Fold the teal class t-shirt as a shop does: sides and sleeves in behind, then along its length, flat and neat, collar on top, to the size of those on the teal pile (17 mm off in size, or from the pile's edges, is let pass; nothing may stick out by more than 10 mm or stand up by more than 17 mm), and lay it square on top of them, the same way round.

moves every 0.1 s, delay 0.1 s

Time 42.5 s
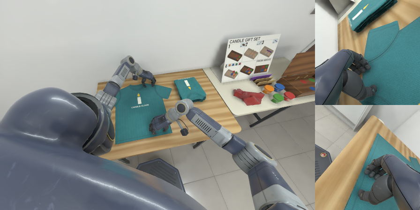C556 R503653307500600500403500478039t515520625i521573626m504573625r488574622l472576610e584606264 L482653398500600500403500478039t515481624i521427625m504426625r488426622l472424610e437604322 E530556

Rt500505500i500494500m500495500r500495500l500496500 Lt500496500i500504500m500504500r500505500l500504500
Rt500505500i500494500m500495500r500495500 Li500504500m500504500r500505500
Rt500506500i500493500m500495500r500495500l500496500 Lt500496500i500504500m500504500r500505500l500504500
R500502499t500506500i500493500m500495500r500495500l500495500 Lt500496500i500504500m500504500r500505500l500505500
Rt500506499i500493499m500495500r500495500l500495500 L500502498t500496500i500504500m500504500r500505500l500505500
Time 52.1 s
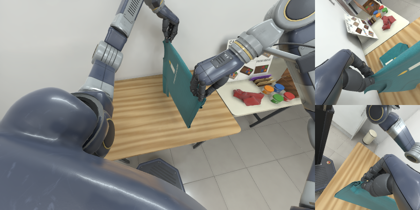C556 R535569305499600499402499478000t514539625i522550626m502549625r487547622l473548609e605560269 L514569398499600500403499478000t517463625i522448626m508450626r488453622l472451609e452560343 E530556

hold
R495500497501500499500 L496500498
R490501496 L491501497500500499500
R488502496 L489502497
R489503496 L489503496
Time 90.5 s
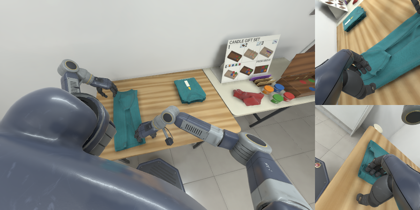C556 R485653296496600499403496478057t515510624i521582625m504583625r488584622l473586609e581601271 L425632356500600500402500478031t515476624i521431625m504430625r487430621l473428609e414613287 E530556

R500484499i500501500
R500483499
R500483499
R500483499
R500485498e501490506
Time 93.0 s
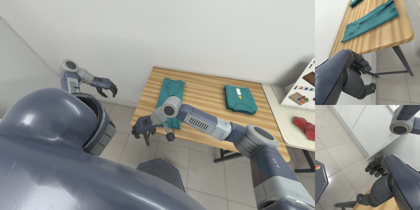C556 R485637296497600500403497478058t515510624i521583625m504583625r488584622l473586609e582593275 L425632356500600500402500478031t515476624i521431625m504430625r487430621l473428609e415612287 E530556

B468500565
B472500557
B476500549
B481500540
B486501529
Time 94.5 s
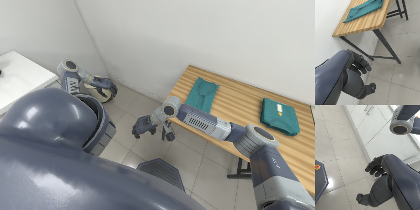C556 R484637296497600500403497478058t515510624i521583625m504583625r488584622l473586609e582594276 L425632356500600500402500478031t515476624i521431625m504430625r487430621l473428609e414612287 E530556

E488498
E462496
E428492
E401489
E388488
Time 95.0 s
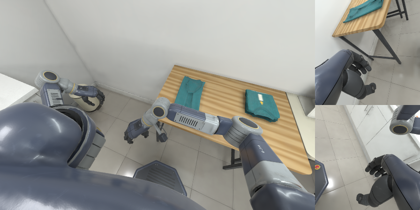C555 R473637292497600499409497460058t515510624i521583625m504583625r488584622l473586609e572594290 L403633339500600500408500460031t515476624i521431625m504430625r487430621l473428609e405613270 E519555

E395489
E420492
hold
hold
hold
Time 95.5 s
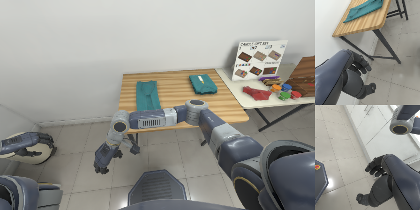C552 R449638273497600498435497424058t515510624i521583625m504583625r488584622l473586609e540595315 L365634285500600500435500424031t515476624i521431625m504430625r487430621l473428609e399614223 E493552

L501499499
hold
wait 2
R504500502500503500500t500499500i500501500m500501500r500501500l500501500 L507500502t500507500i500492500m500493500r500493500l500493500
R507500506500505500500 L513500505500499500500t500514500i500485500m500485500r501487500l500487500
R509500509500506500500 L516500506m500487500r500487500
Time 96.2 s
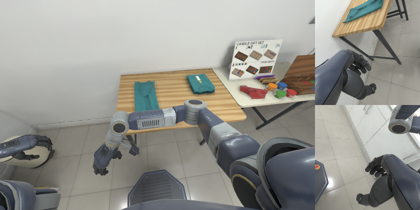C552 R449638273497600498435497424058t515510624i521583625m504584625r488584622l473587609e540595315 L366634283500600500436500423034t515478624i521429625m504429625r487428621l473426609e399614222 E492552

R510500510500507500500 L517500507500499500500r500492500
R510500511500508500500 L519501508l500497500
R510500511500509500500 L520501508500499500500
R511501512500510500500 L521501508500498500500
R512501512500510500500 L523501509
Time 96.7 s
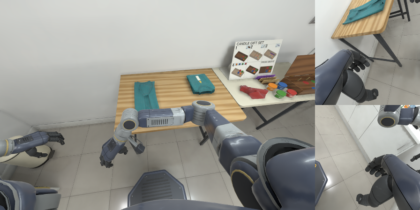C552 R454639280497600498424496436059t515509624i521584625m504584625r488585622l473587609e548597315 L376635288500600500438500421059t515490624i521416625m504416625r487415622l472413609e404618224 E492552

R512501513500510499500 L524501510500499500500
R513501514500510499500 L524501510500499500500
R513500515500511500500e520499498 L526502511501498500500
R514501516501512500500 L527502511
R515501516500512499500 L528502512500499500500e512507502
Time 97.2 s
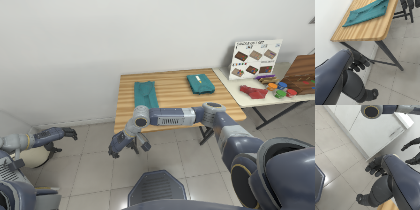C552 R461640288497600498412497453059t515509624i521584625m504584625r488585622l473587609e559598314 L389636295500600501440500420059t515490624i521416625m504416625r487415622l472413609e412624226 E492552

R515501516500513500500 L529502512500498500500e511507503
R515501517500513500500 L529502512500498500500
R515501518500513499500 L530502513500498500500
R515501519500513499500 L530502513500498500500
R516501518500513500500 L531502513500498500500
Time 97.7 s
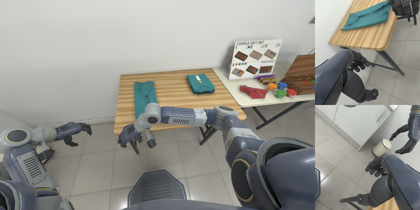C552 R468640298498600499403498476059t515509624i521584625m504584625r488585622l473587609e570600311 L405637302500600500443500418059t515490624i521416625m504416625r487415622l472413609e419627228 E492552

R516501518500514500500 L531502513
R516501518501514499500 L531502513501498500500
R516501519501514499500 L531502514501498500500
R516501519500514500500e515500491 L531502514500498500500
R516501518500513500500 L531502513500498500500
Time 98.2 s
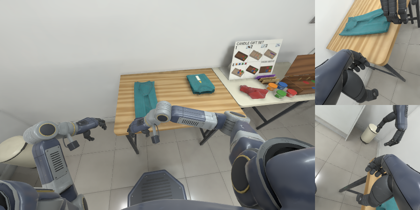C552 R476641308498600500400498500059t515509624i521584625m504584625r488585622l473587609e580602305 L420639309500600500446500416059t515490624i521416625m504416625r487415622l472413609e427630231 E492552

R516501518500513499500 L531502513
R515501518500514499500 L530503513500498500500e502501503
R514501518500514500500 L529503513e500500503
R514501517500513500500 L528502512501498500500e499500505
R514501517500512499500 L528502512501498500500
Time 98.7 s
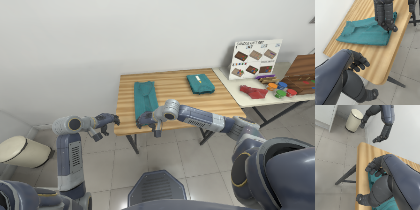C552 R485642320498600500404498529059t515509624i521584625m504584625r488585622l473587609e586603299 L438641318499600500449499414059t515490624i521416625m504416625r487415622l472413609e429631234 E492552

R514501516500512499500 L527502512
R513501516500512499500 L526502511500498500500
R513501515500511500500 L525502510
R512501515501511500500 L525501510501499499500
R512501514501511499500 L524501510501499499500
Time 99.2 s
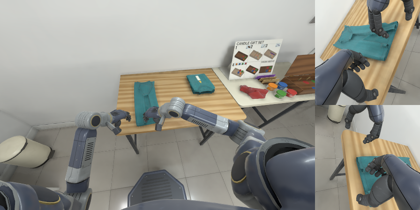C552 R492643329499600500413499550059t515509624i521584625m504584625r488585622l473587609e590605295 L453642325499600500452499412059t515490624i521416625m504416625r487415622l472413609e427631238 E492552

R511500513500510499500 L522502509500498500500
R510500512500509500500 L520502509
R510501511500509500500 L519501508501499500500
R509501510500508500500 L518501507501499500500
R508500509500507500500 L516501507500499500500
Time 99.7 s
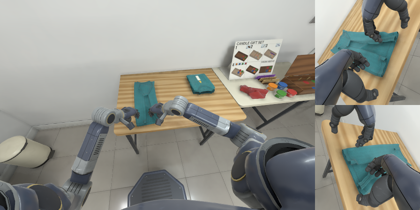C552 R498643336499600500424500565059t515509624i521584625m504584625r488585622l473587609e590607292 L464643330500600500454500411059t515490624i521416625m504416625r487415622l472413609e424629246 E492552

R508500509500507499500 L514501506
R507500508500506499500 L513500505500499500500
R503500504 L507500503
R501500500501501500500 L502500500
hold
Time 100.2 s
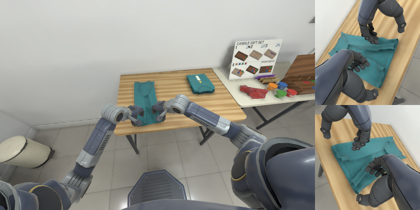C552 R501644341500600500431500572059t515509624i521584625m504584625r488585622l473587609e590607291 L470644334499600499456499410059t515490624i521416625m504416625r487415622l472413609e422627252 E492552

hold
hold
hold
R499499499
R498499499 L499500499
hold
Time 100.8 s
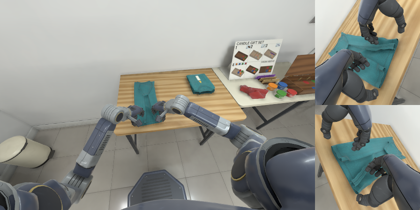C552 R501643340500600500431500572059t515509624i521584625m504584625r488585622l473587609e590608291 L470644334499600500456499410059t515490624i521416625m504416625r487415622l472413609e423627252 E492552

R500500499 L499500499
hold
hold
R500502499e501498502 L500502499
R500506499 L500505499
R500508499 L500508499
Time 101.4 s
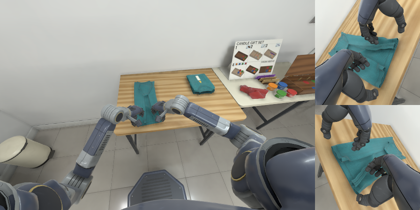C552 R501644340500600500431500572059t515509624i521584625m504584625r488585622l473587609e590607291 L470644334499600500456499410059t515490624i521416625m504416625r487415622l472413609e423628251 E492552

R500509499 L500510499501500499500
R500510499 L500511499e502501492
R500511499 L500511499e501501494
R500511499 L500510499
R500510499 L501510499
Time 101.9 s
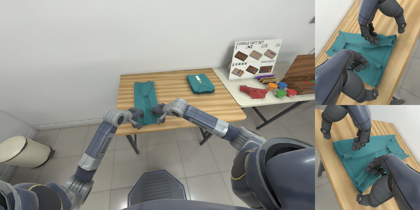C552 R501650341500600500431500572059t515509624i521584625m504584625r488585622l473587609e590609289 L470650334500600500455500410059t515490624i521416625m504416625r487415622l472413609e425629247 E492552

R500508499 L500508499
R500507499 L499506499
L500503499
L500501499
hold
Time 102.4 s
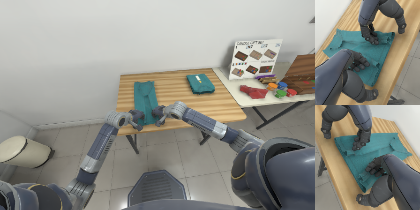C552 R501654340500600500431500572059t515509624i521584625m504584625r488585622l473587609e590611287 L470654334500600500455500410059t515490624i521416625m504416625r487415622l472413609e427630245 E492552

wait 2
R500501499 L500500499
L500501499
R500502499
R500502499m499500500
R500502500 L500501499
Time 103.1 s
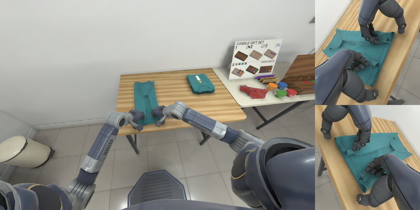C552 R501654340500600500431500572059t515509624i521584625m504584625r488585622l473587609e590611287 L470654334500600500455500410059t515490624i521416625m504416625r487415622l472413609e427630245 E492552

hold
Ri500501500
Rm500501501
R500502499 L500501499
Rm500502501
hold
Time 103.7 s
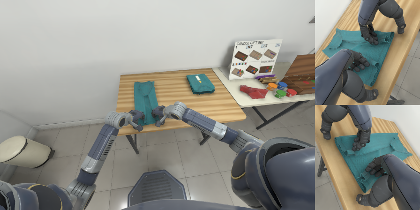C552 R501655341499600501431499572059t515509624i521584625m504583625r488585622l473587609e590611287 L470655334500600501456501410060t515490624i521416625m504416625r487415622l472413609e427630245 E492552

hold
R501502499 L500501499
R501502497i501501500 L500501497
R501502495m500503500 L500501495m500500501
R501502493 L501501494
R501502492 L501501493
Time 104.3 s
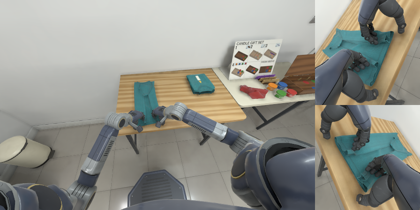C552 R501655340499600501431499572061t515509624i521585625m504586625r488585622l473587609e590612286 L470655333500600501456501410060t515490624i521415625m504415625r487415622l472413609e428631243 E492552

R501502491m500500501 L501502492
R501502491i500499501m500499501 L501502492
R501502490m500498501 L501501491
R501502490i500498500 L501501491m501502500
R501502489m500497500 L501502491
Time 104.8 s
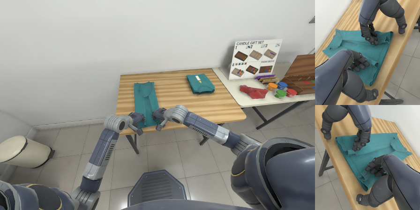C552 R502655336499600501431499572062t515509624i521586626m504587626r488585622l473587609e591613283 L471655330501600501456501410060t515490624i521415625m504415626r487415622l472413609e433632239 E492552

R501502489i500498500 L501502490
R502502489i500498500m500497500 L502502489
R502502488 L502502490
R502502488i500498500 L501502490
R501502489 L501502490
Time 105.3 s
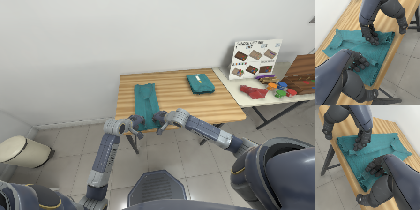C552 R502655331499600501431499572060t515509624i521584626m504585625r488585622l473587609e592614280 L472655325501600501456501410060t515490624i521415625m504415625r487415622l472413609e441633233 E492552

R501502489 L501502490m500502500
R501502489 L501502490
R502502490m501498500 L501502490
R502502490 L500502490i501501500
R501502491 L500502491m500501500
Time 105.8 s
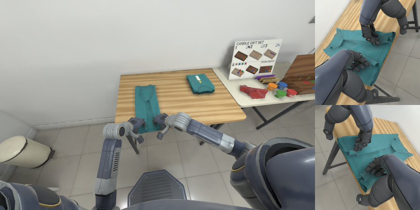C552 R503655326499600501431499572060t515509624i521584626m504584625r488585622l473587609e593615276 L472655321501600501456501410060t515490624i521415625m504416625r487415622l472413609e454632227 E492552

R501502491 L500502492
R501502491m500499500 L501502492i500501500
R501502492 L500502493
R501502493 L500502494m499501500
R500502494 L500502495
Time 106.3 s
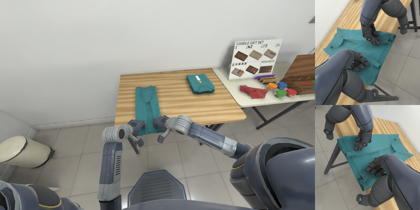C552 R504655323499600501431499572060t515509624i521584626m504584625r488585622l473587609e594615274 L473655317501600501456501410060t515490624i521416625m504416625r487415622l472413609e462631223 E492552

hold
Li500501500
Lm501501501
hold
Rm500500501
Ri500500499 Le489502500
Le481503500
Le480503501
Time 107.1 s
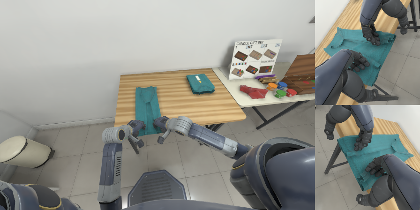C552 R504655322499600501431499572060t515509624i521584625m504584626r488585622l473587609e594615273 L473655317500600501456501410059t515490624i521416625m504416625r487415622l472413609e461631222 E492552

Rm501500500 L499502498e483503501
Ri501500501 Le486503502
Le488502502
Li499500500e489501502
Ri500499500 Le490501502
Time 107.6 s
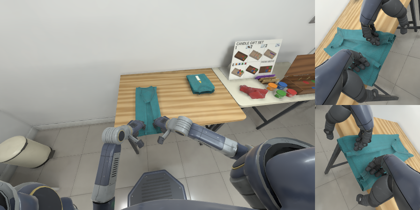C552 R504655322499600501431499572060t515509624i521584625m504584625r488585622l473587609e594615273 L473655317500600501455501410059t515490624i521416625m504416625r487415622l472413609e453632222 E492552

hold
Rm499500500 Li500500501e492501502
Lm501500500
R500502498499500500500 L500502499500499500500e494500500
R501503498501501502500 L500503498502499499500e497499493
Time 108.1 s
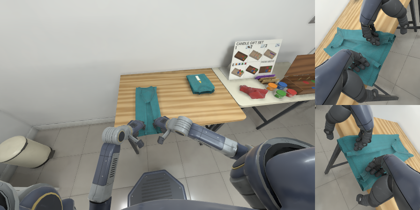C552 R504655322499600501431499572060t515509624i521584625m504584625r488585622l473587609e594615273 L473655317500600501455501411060t515490624i521416626m504416625r487415622l472413609e449632223 E492552

R501503498504501503500m500501500 L500503498505499498500m499500500e501497486
R501502498506502504500 L499502497506498497500
R501502498507502505500 L499502497508497497500i500499499
R500502498508503506500 L499502498510497497500
R500501498508503507500m501500501 L499501498510498496500
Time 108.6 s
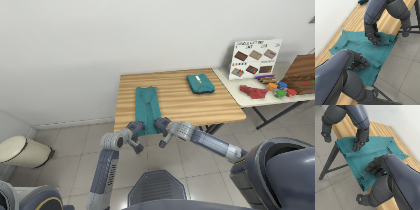C552 R504656322492599510433488574060t515509624i521584625m504585625r488585622l473587609e597615266 L473656316504599512459512410059t515490624i521416626m504416625r487415622l472413609e451630214 E492552

R500501498509503507500 L499501498511497495500
R500502498510503507500i500501500e505499476 L500501498512497495500
R500502497511503508500e504498476 L500501497512497495500
R500501497510503508500e503498478 L499501498512497496500
R500501498508502506500m499500499e505496490 L499502498510498497500
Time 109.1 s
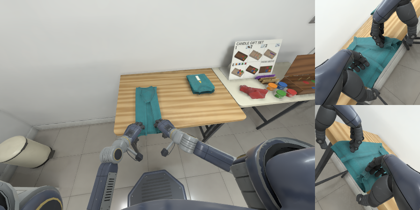C552 R503656322481595526440468573060t515509624i521584625m505585626r488585622l473587609e600615252 L473656316511595531464533412060t515490624i521416625m504416625r487415622l472413609e454624201 E492552

R501504497505502504500e513488515 L499502498508498497500
R501504497505502504500e520477544 L500501499507498497500
R500501499505501504500e517468568 L500501499508498497500
R498498501504501503500e507475557 L500501498509498496500
R498497502 L499502498507498497500
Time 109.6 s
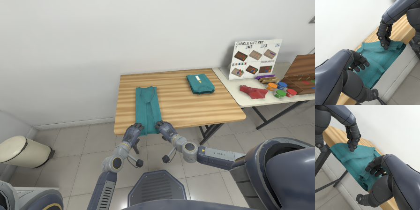C552 R503658321472588540447452570060t515509624i521585625m504585625r488585622l473587609e606606267 L473657317515586549471551419060t515490624i521416625m504416625r487415622l472413609e448621195 E492552

hold
hold
hold
hold
hold
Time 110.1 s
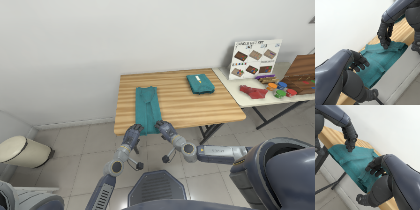C552 R503657321471586541448450569060t515509624i521585625m504585625r488585622l473587609e606603273 L473657316516582554474557422060t515490624i521416625m504416625r487415622l472413609e442620194 E492552

R498501499t500495500i500505500m500505500r500505500l500504499e499500503 L500501499t500505500i500496500m500496500r500496500l500496499
R498503499t500490500i500510500m500510500r500510500l500508498e498500505 L500502499t500510500i500490500m500490500r500490500l500491498
R498504499l500508498 L500503500
R499503500 L501503500
R499502500 L501502500
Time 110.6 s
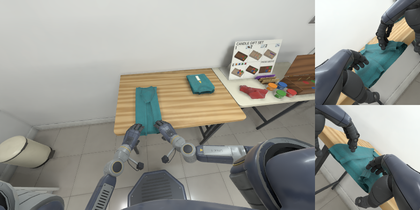C552 R502658321471586541448450569077t515501624i521593625m504593625r488594622l473594607e606604274 L473658316516582554474557422076t515499624i521407625m504407625r487407622l472406607e441620194 E492552

R499502500 L501502500
R499502500l500499500 L501501501
R498501501
R498500501l500499501 L500500501
R498499502l500499501 L501500502
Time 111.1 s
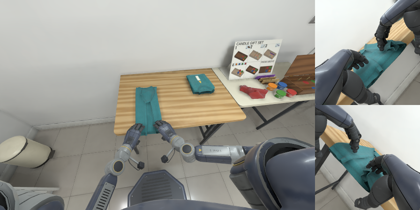C552 R502659322471586541448450569080t515499624i521594625m504595625r488595622l473595607e605604274 L474659317516582554474557422079t515500624i521406625m504406625r487405622l472405607e442621195 E492552

R497499504l500499501 L501499504
R496500505l500501500 L501499506
R496500507 L501500507
R496499509 L500500508
R496499510 L501499509
